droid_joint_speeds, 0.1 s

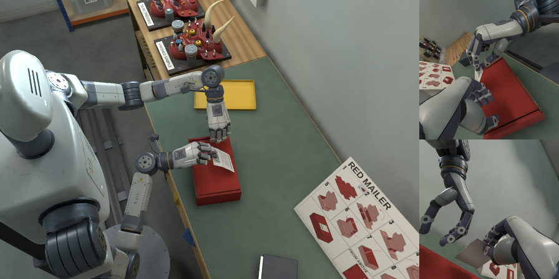R joints 2 -2 -57 103 -87 -70 74, 478 32 176, 81 -18 -56, 55 -13 83, 0, tips 15 44 123, 23 54 125, 6 56 124, -10 43 56, -22 42 51. L joints 38 22 -25 85 -107 101 116, 520 130 141, -6 -1 -100, 17 99 -2, 27, tips 15 -26 124, 21 -68 125, 4 -68 125, -12 -69 122, -27 -71 109. Torso joints 820. Camera 254 -497 1181, 20 50 -84, 93 -37 0

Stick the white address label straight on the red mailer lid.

[0.12, -0.04, -0.19, -0.30, -0.11, -0.45, 0.32, 1.00, 0.000, 0.000, 0.000, 0.000, 0.000, 0.000, 0.000, 0.000, 0.000, 0.000, 0.000, 0.000, 0.000, 0.000, 0.000, 0.00, -0.08, -0.05, 0.04, -0.06, -0.04, 0.09, 0.71, 0.000, 0.000, 0.000, 0.000, 0.000, 0.000, 0.000, 0.000, 0.000, 0.000, 0.000, 0.000, 0.000, 0.000, 0.000, -0.004]
